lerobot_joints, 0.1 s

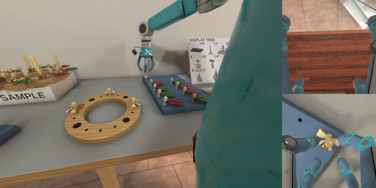R joints 75 82 -90 70 107 -72 57, 476 -576 85, -1 0 -100, 54 -84 -1, 40, tips 0 -27 123, 26 0 123, 0 27 123, -26 0 123. L joints 130 99 -98 125 -55 98 -39, 304 347 338, 0 0 -100, 0 -100 0, 126, tips 0 73 123, 73 0 123, 0 -73 123, -73 0 123. Torso joints 416. Base. Head -53 29. Camera 132 -73 235, 53 -70 -48, -80 -61 0
{"right_j1.pos": 74.7, "right_j2.pos": 82.1, "right_j3.pos": -90.3, "right_j4.pos": 69.8, "right_j5.pos": 106.8, "right_j6.pos": -72.3, "right_j7.pos": 57.0, "right_grip.pos": 32, "right_thumb_x.pos": 0.0, "right_thumb_y.pos": -26.9, "right_thumb_z.pos": 123.0, "right_index_x.pos": 26.3, "right_index_y.pos": 0.0, "right_index_z.pos": 123.3, "right_middle_x.pos": 0.0, "right_middle_y.pos": 26.6, "right_middle_z.pos": 123.2, "right_ring_x.pos": -26.3, "right_ring_y.pos": 0.0, "right_ring_z.pos": 123.0, "left_j1.pos": 130.5, "left_j2.pos": 99.0, "left_j3.pos": -97.8, "left_j4.pos": 125.1, "left_j5.pos": -55.4, "left_j6.pos": 98.2, "left_j7.pos": -39.1, "left_grip.pos": 100, "left_thumb_x.pos": 0.0, "left_thumb_y.pos": 72.7, "left_thumb_z.pos": 123.1, "left_index_x.pos": 72.8, "left_index_y.pos": 0.0, "left_index_z.pos": 123.1, "left_middle_x.pos": 0.0, "left_middle_y.pos": -72.8, "left_middle_z.pos": 123.1, "left_ring_x.pos": -72.8, "left_ring_y.pos": 0.0, "left_ring_z.pos": 123.1, "t1.pos": 415.9, "forward.pos": 0.0, "left.pos": 0.0, "turn_left.pos": 0.0, "pan.pos": -52.7, "tilt.pos": 28.6}

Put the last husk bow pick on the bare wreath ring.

{"right_j1.pos": 74.4, "right_j2.pos": 82.0, "right_j3.pos": -90.3, "right_j4.pos": 69.9, "right_j5.pos": 106.6, "right_j6.pos": -71.9, "right_j7.pos": 57.0, "right_grip.pos": 30, "right_thumb_x.pos": 0.0, "right_thumb_y.pos": -24.9, "right_thumb_z.pos": 123.0, "right_index_x.pos": 23.9, "right_index_y.pos": 0.0, "right_index_z.pos": 123.3, "right_middle_x.pos": 0.0, "right_middle_y.pos": 24.7, "right_middle_z.pos": 123.2, "right_ring_x.pos": -24.4, "right_ring_y.pos": 0.0, "right_ring_z.pos": 123.0, "left_j1.pos": 130.5, "left_j2.pos": 99.0, "left_j3.pos": -97.8, "left_j4.pos": 125.1, "left_j5.pos": -55.4, "left_j6.pos": 98.2, "left_j7.pos": -39.1, "left_grip.pos": 100, "left_thumb_x.pos": 0.0, "left_thumb_y.pos": 72.7, "left_thumb_z.pos": 123.1, "left_index_x.pos": 72.8, "left_index_y.pos": 0.0, "left_index_z.pos": 123.1, "left_middle_x.pos": 0.0, "left_middle_y.pos": -72.8, "left_middle_z.pos": 123.1, "left_ring_x.pos": -72.8, "left_ring_y.pos": 0.0, "left_ring_z.pos": 123.1, "t1.pos": 416.0, "forward.pos": 0.0, "left.pos": 0.0, "turn_left.pos": 0.0, "pan.pos": -52.7, "tilt.pos": 28.6}
